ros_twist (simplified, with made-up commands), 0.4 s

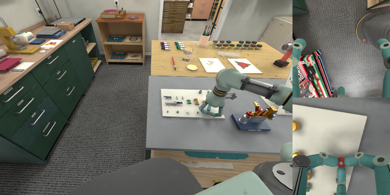R 402 -486 16, 0 0 -100, -74 67 0, 14, tips 0 -15 132, 13 8 132, -12 7 132. L 336 443 398, 0 0 -100, 0 -100 0, 142, tips 0 82 147, 71 -41 147, -71 -41 147. Base. Head -18 45. Camera 101 -25 566, 67 -22 -71, -31 -95 0

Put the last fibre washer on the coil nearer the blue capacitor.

right_twist: {linear: {x: -0.041, y: -0.054, z: 0.149}, angular: {x: 0.05, y: -0.04, z: 0.00}}
right_gripper: {position: 0.000}
right_thumb: {thumb_x: 0.000, thumb_y: 0.000, thumb_z: 0.000}
right_index: {index_x: -0.001, index_y: -0.002, index_z: -0.003}
right_middle: {middle_x: 0.000, middle_y: 0.000, middle_z: 0.000}
left_twist: {linear: {x: 0.001, y: -0.001, z: 0.000}, angular: {x: 0.00, y: 0.00, z: 0.00}}
left_gripper: {position: 0.142}
left_thumb: {thumb_x: 0.000, thumb_y: 0.000, thumb_z: 0.000}
left_index: {index_x: 0.000, index_y: 0.000, index_z: 0.000}
left_middle: {middle_x: 0.000, middle_y: 0.000, middle_z: 0.000}
cmd_vel: {linear: {x: 0.000, y: 0.000}, angular: {z: 0.000}}
head: {pan: 0.00, tilt: 0.00}
